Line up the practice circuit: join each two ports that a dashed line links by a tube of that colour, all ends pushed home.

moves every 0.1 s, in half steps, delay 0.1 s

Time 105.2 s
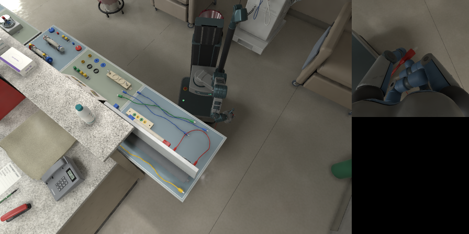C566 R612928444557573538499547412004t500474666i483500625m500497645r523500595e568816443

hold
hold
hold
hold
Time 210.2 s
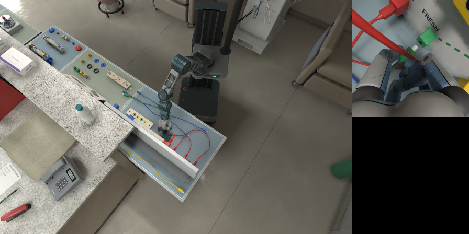C566 R467849369495582444413523542009t500468667i483500625m500496644r523500595e498743446

hold
hold
R500498503500494500500
R501498507500486500500
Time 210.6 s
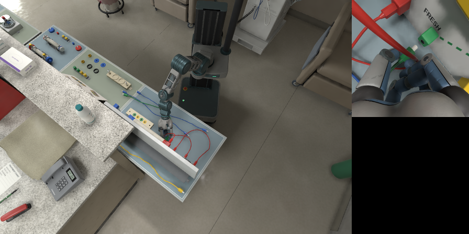C566 R468849370495583444412523542009t500468667i483500625m500496644r523500595e498743446

R500498511500480500500
R501496516500474500500
R501496518500468500500
R501496521500464500500
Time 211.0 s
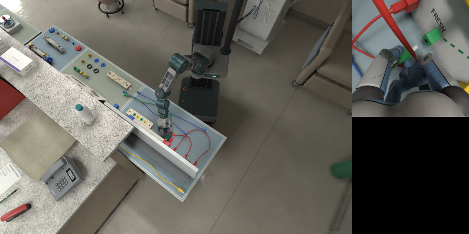C566 R468849372504583444407523528009t500468667i483500625m500496644r523500595e494743449

R499496523501464499500
R499494523501462499500
R499494520499462499500
R501496521499462499500
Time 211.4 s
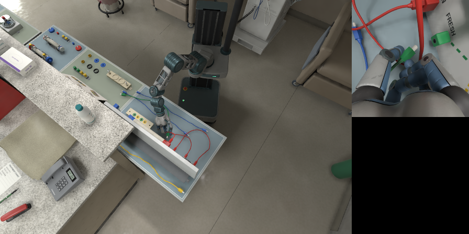C566 R469848377518583447403523502009t500468667i483500625m500496644r523500595e487745452

R501496521500462500500
R501494521500462500500
R501494518501464499500
R499496520501464499500
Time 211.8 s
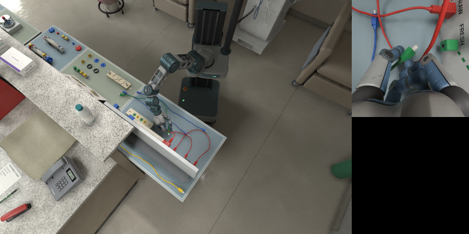C566 R469846381532583454406523476009t500468667i483500625m500496644r523500595e481748454

R499496520500462500500
R502496520499462499500
R501496521500464500500
R502496520500464500500
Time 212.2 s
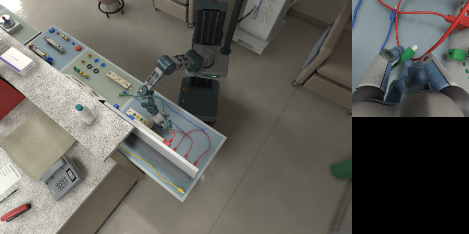C566 R469846386543583464415523452009t500468667i483500625m500496644r523500595e475753454

R502494517500466500500
R501496516501470499500
R501498513501478499500
R501500510500484500500
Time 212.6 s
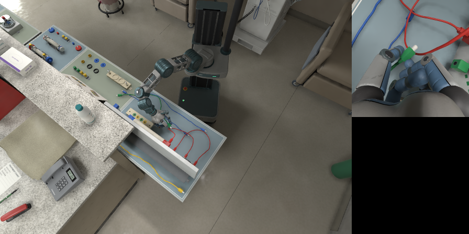C566 R470845390550583475429523434009t500468667i483500625m500496644r523500595e471760454

R503498506499490499500
hold
hold
R500500500
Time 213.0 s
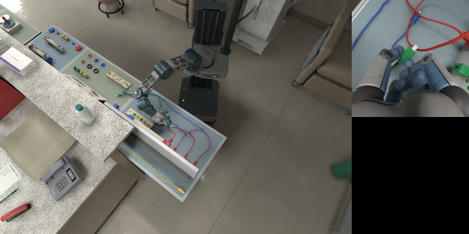C566 R470844391552582478433523430009t500468667i483500625m500496644r523500595e469764453

hold
R499500499500504500500
R497500497501508499500
R494500497501516499500
R490500495503522500500
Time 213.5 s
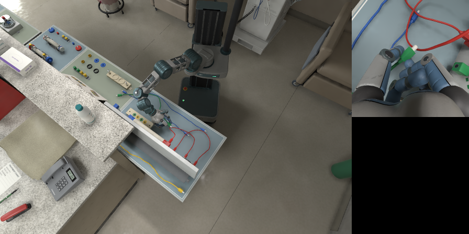C566 R470845390552582477431524432009t500468667i483500625m500496644r523500595e469764453

R487500495503530500500
R486502494503534500500
R485502492503536500500
R485500492503538500500
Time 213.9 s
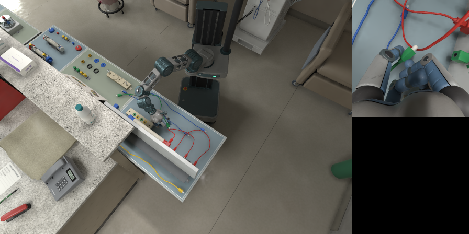C566 R467845389547582468419526447009t500468667i483500625m500496644r523500595e471757455

R485502492503538500500
R486502494503538500500
R485502492503538500500
R485500492503538500500
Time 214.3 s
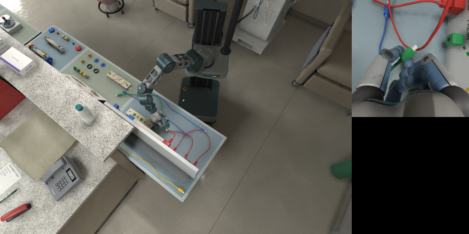C566 R464846387537583458408527471009t500468667i483500625m500496644r523500595e475751457

R485502492503538500500
R486502491503538500500
R487502493503538500500
R487500493503538500500
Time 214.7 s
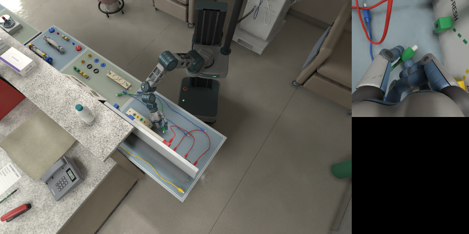C566 R460846385525584452404528498009t500468667i483500625m500496644r523500595e479747457

R486502491501538499500
R485500490501538499500
R489502488503538500500
R492502486503538500500
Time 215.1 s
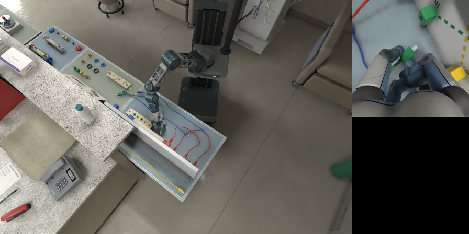C566 R457847383512584448407528525009t500468667i483500625m500496644r523500595e483744456

R511504473503532500500
R534508457503520500500
R548508449501508501500
R547506453
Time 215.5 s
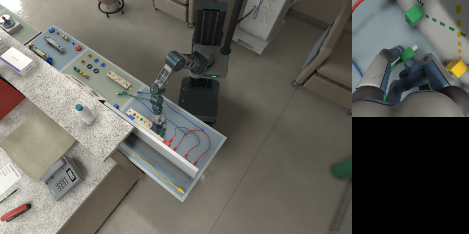C566 R459848378501585448415528545009t500468667i483500625m500496644r523500595e491743452

R536504466
R526504475
R516502485
R507500493
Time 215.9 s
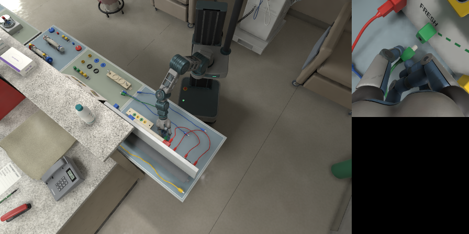C566 R467849370500586448415527546009t500468667i483500625m500496644r523500595e496744446

hold
hold
R493498493500502497500
R489498486502504496500
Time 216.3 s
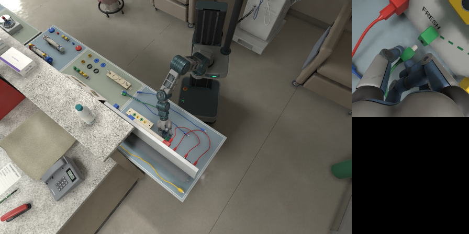C566 R468849369500586448415527546009t500468667i483500625m500496644r523500595e497744446

R489500486
R492500488
R492498491
R492500491
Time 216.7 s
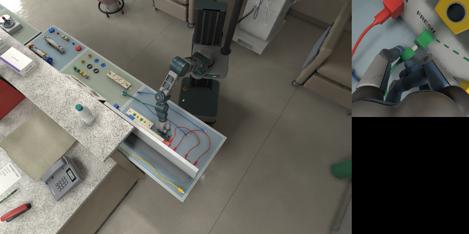C566 R466849367500586449417528547009t500468667i483500625m500496644r523500595e495746445

hold
hold
hold
R496500496
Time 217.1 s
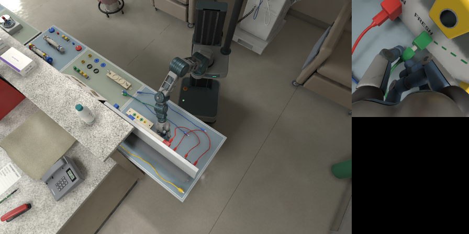C566 R465849366501586449417529547009t500468667i483500625m500496644r523500595e495747444

R493498493
R490498490
R490498490
R492500491
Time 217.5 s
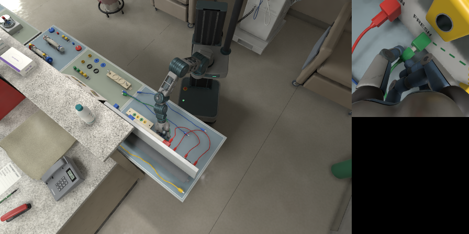C566 R464849365501586449416529547009t500468667i483500624m500495644r523500595e494747444

hold
hold
hold
Rt500499499m500508507
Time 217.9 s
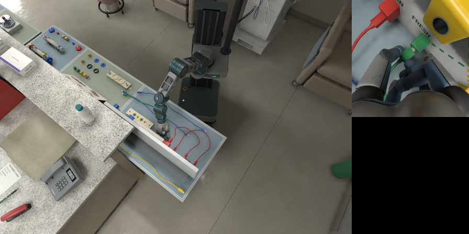C566 R464849365501586449416529547009t500468667i483500624m500495644r523500595e494748444

Rt500488497m500515508
Rm500517510
Rt500488496m500516508
Rt500491495m500515506
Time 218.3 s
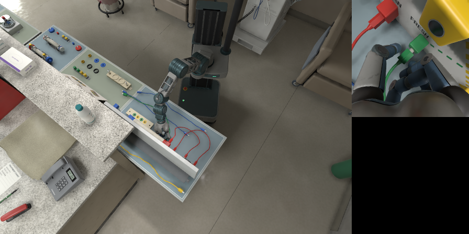C566 R463849364500586449417529547032t500458664i483500625m500509652r523500595e494748444

Rt500500496m500514504
Rt500505497m500512503
Rt500507498
hold
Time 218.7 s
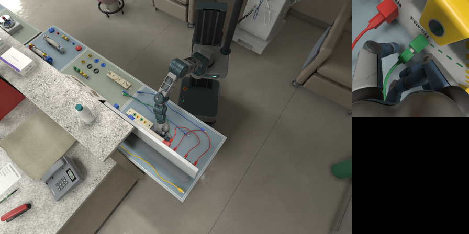C566 R463849364500586449417529547048t500457659i483500625m500524657r523500595e494748444

Rt500503499
hold
hold
R505500509
R512500516
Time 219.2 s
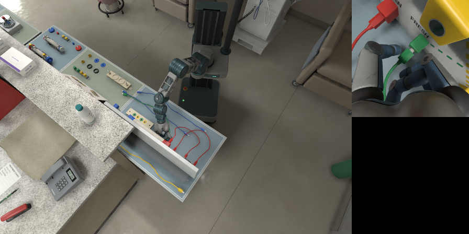C566 R463849364500586449417528547046t500461658i483500625m500526658r523500595e494748444

R518498522500502500500
R519498520499504501500
R522500512498510504500
R525500504497516508500
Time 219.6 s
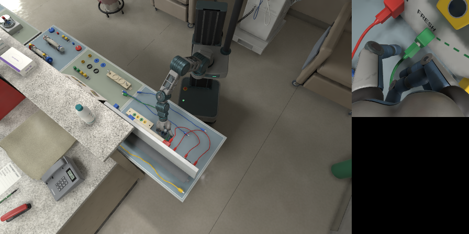C566 R467848368499585448418528549046t500461658i483500625m500526658r523500595e496745445

R526500498497520508500
R521500496497518508500
R510498496498512507500
hold
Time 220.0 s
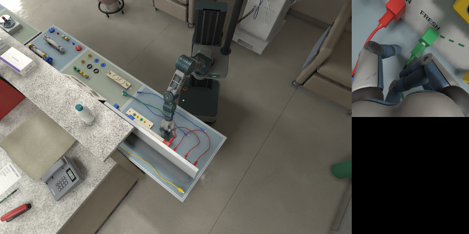C566 R471848368487584447423525558046t500461658i483500625m500526658r523500595e505741444

R500500500
hold
hold
hold
Rt500511500m500491501
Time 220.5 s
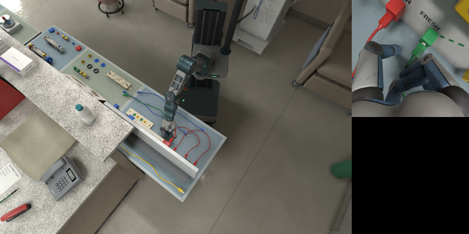C566 R471848368486584447423524559046t500461658i483500625m500526658r523500595e506741444

Rt500512504
Rt500513504m500491501
Rt500516500m500489499
Rt500520496m500489498
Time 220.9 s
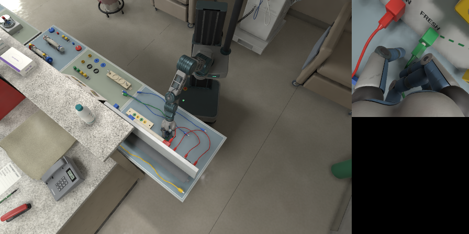C566 R471848368486584447423524559025t500473662i483500625m500518659r523500595e506741444

Rt500516495m500491497
Rm500495498
hold
hold
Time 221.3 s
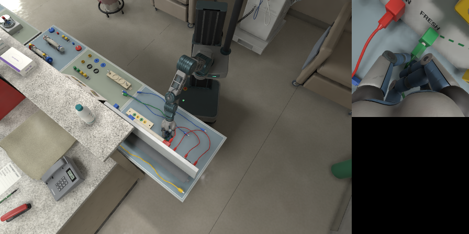C566 R471848368486584447423524559004t500488658i483500625m500511658r523500595e506741444

R492498488
R485496478
R484494477m500496498
R485494481t500507497m500492496
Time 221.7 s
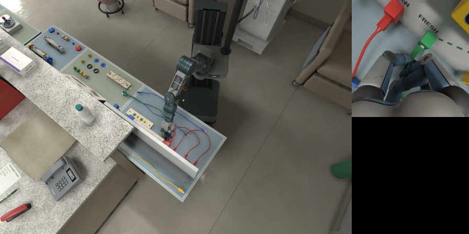C566 R470848366486584448423524559003t500489658i483500625m500512658r523500595e506742443

R484490483t500509496m500488494
R482490481t500511495m500484492
R481490480t500513494m500482491
R479490478t500514493m500482490
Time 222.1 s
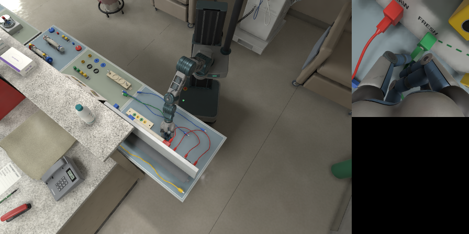C566 R470848365487585449423524559002t500490658i483500625m500512658r523500595e505743442

R478490477t500516491m500481489
R481494480
Rt500502498m500492496
Rt500503497m500487494
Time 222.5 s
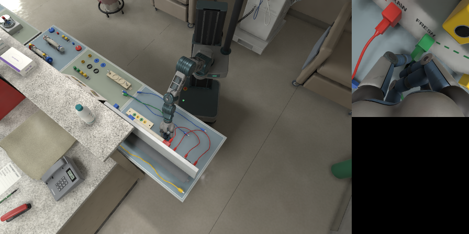C566 R469847365488585449423524559002t500491658i483500625m500512658r523500595e505743442

R486496485t500504496m500483492
R493498490t500506496m500483492
R499498496t500509495m500482490
R501498499t500513495m500481489
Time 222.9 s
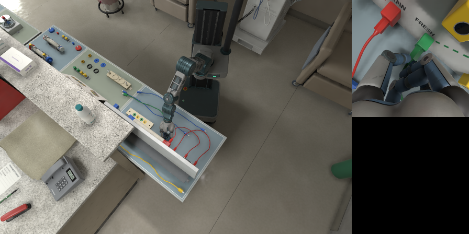C566 R469847365487585448423524559003t500489657i483500625m500510658r523500595e505743442

R501500499
hold
hold
hold
Rt500488498m500509500
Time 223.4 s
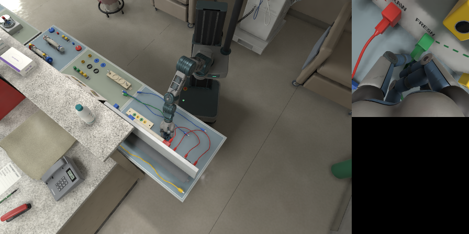C566 R469847365486584447423524559002t500490658i483500625m500511658r523500595e505742443

hold
Rt500488498
Rt500485498m500509500
Rt500480501m500509500
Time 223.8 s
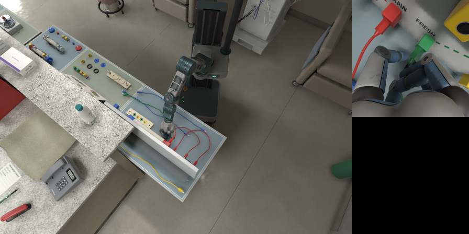C566 R469847365486584447423524559022t500478656i483500625m500519658r523500595e506742443

Rt500478502m500509500
Rm500508500
Rt500493501
hold
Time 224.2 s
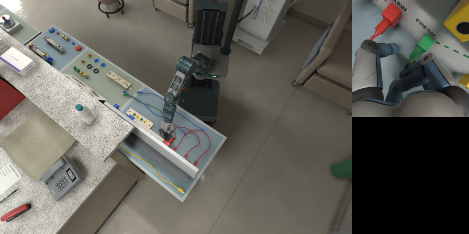C566 R469847365486584447423524559054t500456657i483500625m500529658r523500595e506742443

hold
R505484511
R513466526
R523454545e520452542
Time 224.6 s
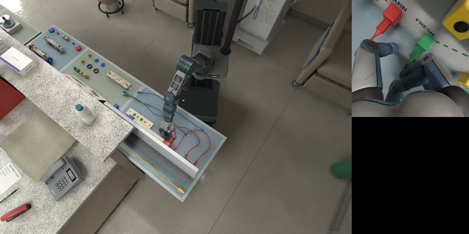C566 R470845366486584447423524559057t500455657i483500625m500530658r523500595e506741443

R528452559500502500500
R515462577500512500500
R499476589497522500500
R471492588497530500500
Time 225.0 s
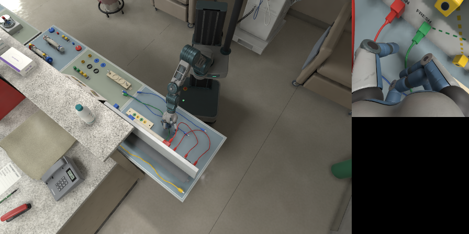C566 R474837380483583447426524563057t500455657i483500625m500531658r523500595e512731453

R448504582499536501500
R438510575499540501500
R440510573497540503500
R438510575497540503500
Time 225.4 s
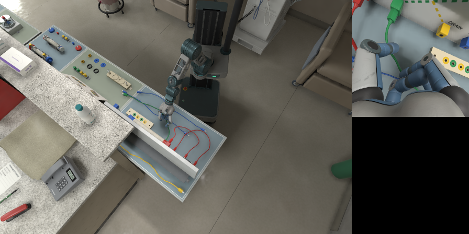C566 R463837396469582452445526579057t500455657i483500625m500531658r523500595e513727461

R436510575497540503500
R436510572497540503500
R437510573497538503500
R437508573497538503500
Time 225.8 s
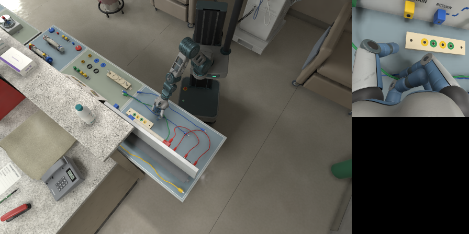C566 R449839412455580460469527591057t500455657i483500625m500531658r523500595e510727463

R437510573497540503500
R437510573499540501500
R437508573497540503500
R436508575497540503500
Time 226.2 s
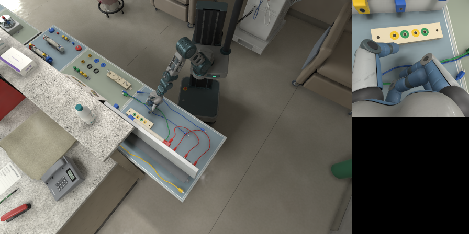C566 R436841427445579473495529596057t500455657i483500625m500531658r523500595e506728465

R437510573497540503500
R437510570497540503500
R437510570497538503500
R437508573497538503500
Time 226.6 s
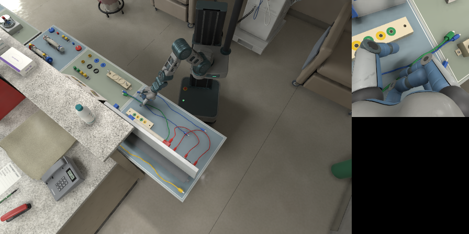C566 R422843443438577488522532592057t500455657i483500625m500531658r523500595e499731465

R436510575497540503500
R437512573497540503500
R439514569497538503500
R446520562499534501500
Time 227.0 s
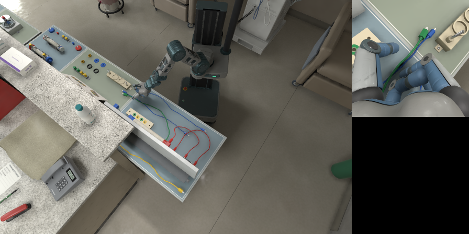C566 R409845458435576504546535582057t500455657i483500625m500531658r523500595e491736467

R456526550499526501500
R474530530499516501500
R488528514500508503500
R497518503
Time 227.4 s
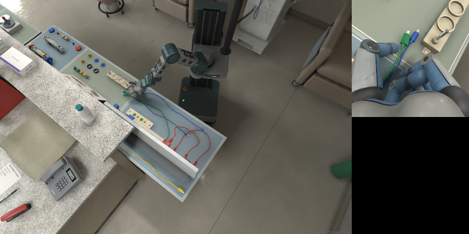C566 R401851468437576514559536573057t500455657i483500625m500531658r523500595e483742467

hold
R500500500500500500500
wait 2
Rm500491501
Rm500482493
